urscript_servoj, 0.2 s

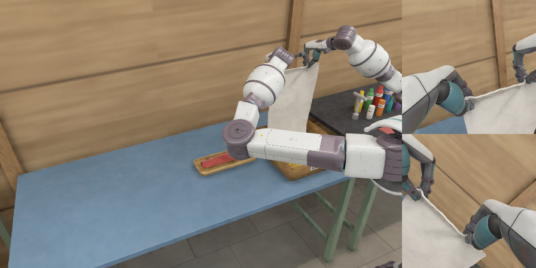R joints 94 28 -44 105 35 -92 36, 826 -75 1275, 33 -4 -94, 93 20 32, 0, tips 18 49 153, 31 61 154, 6 63 154. L joints 102 48 -62 107 54 -63 64, 825 117 1262, 30 -38 -87, -95 0 -33, 0, tips 22 -47 153, 30 -66 155, 7 -60 154. Torso joints 485. Base. Camera -440 1015 1898, 78 -30 -55, -38 -92 -4
servoj([1.6393, 0.4903, -0.7731, 1.8250, 0.6042, -1.6058, 0.6233]) # right
rq_move(255) # right
set_thumb([0.018, 0.049, 0.153]) # right
set_index([0.031, 0.061, 0.154]) # right
set_middle([0.006, 0.063, 0.154]) # right
servoj([1.7853, 0.8383, -1.0771, 1.8707, 0.9372, -1.0974, 1.1084]) # left
rq_move(255) # left
set_thumb([0.022, -0.047, 0.153]) # left
set_index([0.030, -0.066, 0.155]) # left
set_middle([0.007, -0.060, 0.154]) # left
set_torso([0.485])
set_base([0.000, 0.000, 0.0000])

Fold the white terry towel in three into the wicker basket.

servoj([1.6361, 0.4857, -0.7775, 1.8020, 0.6012, -1.5872, 0.6092]) # right
set_thumb([0.026, 0.082, 0.138]) # right
set_index([0.029, 0.040, 0.144]) # right
set_middle([0.007, 0.051, 0.149]) # right
servoj([1.7775, 0.8332, -1.0788, 1.8578, 0.9315, -1.0896, 1.1075]) # left
set_thumb([0.026, -0.082, 0.138]) # left
set_index([0.029, -0.041, 0.144]) # left
set_middle([0.007, -0.049, 0.148]) # left
